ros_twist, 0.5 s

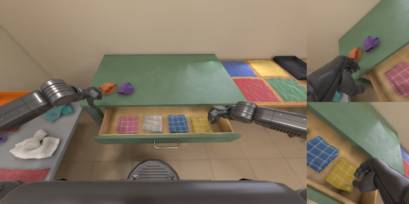R 364 -343 849, -17 -1 -99, 99 1 -17, 10, tips 15 35 125, 21 59 125, 4 59 125, -13 60 122, -28 62 109. L 418 301 958, 0 0 -100, -100 1 0, 46, tips 15 -16 124, 21 -78 126, 4 -77 125, -12 -78 122, -28 -80 109. Base. Head 0 52. Camera 73 0 1418, 60 0 -80, 0 -100 0

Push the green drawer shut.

right_twist: {linear: {x: 0.013, y: 0.018, z: 0.025}, angular: {x: 0.00, y: -0.15, z: 0.00}}
right_gripper: {position: 0.010}
right_thumb: {thumb_x: 0.000, thumb_y: 0.000, thumb_z: 0.000}
right_index: {index_x: 0.000, index_y: 0.000, index_z: 0.000}
right_middle: {middle_x: 0.000, middle_y: 0.000, middle_z: 0.000}
right_ring: {ring_x: 0.000, ring_y: 0.000, ring_z: 0.000}
right_little: {little_x: 0.000, little_y: 0.000, little_z: 0.000}
left_twist: {linear: {x: -0.001, y: 0.000, z: 0.000}, angular: {x: 0.00, y: 0.00, z: 0.00}}
left_gripper: {position: 0.046}
left_thumb: {thumb_x: 0.000, thumb_y: 0.000, thumb_z: 0.000}
left_index: {index_x: 0.000, index_y: 0.000, index_z: 0.000}
left_middle: {middle_x: 0.000, middle_y: 0.000, middle_z: 0.000}
left_ring: {ring_x: 0.000, ring_y: 0.000, ring_z: 0.000}
left_little: {little_x: 0.000, little_y: 0.000, little_z: 0.000}
cmd_vel: {linear: {x: 0.000, y: 0.000}, angular: {z: 0.000}}
head: {pan: 0.00, tilt: 0.00}
